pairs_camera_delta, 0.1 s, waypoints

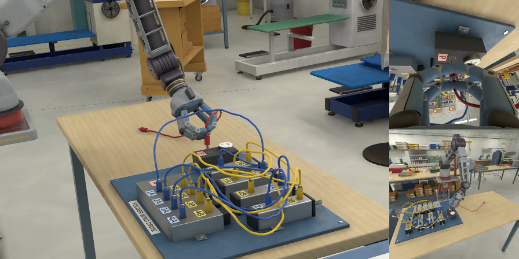R 31 17 1742, 49 83 -27, 80 -30 53, 0, tips 18 -4 131, 18 4 132, -18 7 130, -18 -8 130. Base. Camera 661, -7 -95 -31

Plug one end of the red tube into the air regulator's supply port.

position x=+3 y=+4 z=+6 thumb thumb_x=+0 thumb_y=+24 thumb_z=-23 index index_x=+0 index_y=-36 index_z=-39 middle middle_x=+0 middle_y=-34 middle_z=-34 ring ring_x=+0 ring_y=+34 ring_z=-34 | base forward=+0 left=+1 turn_left=+0.0
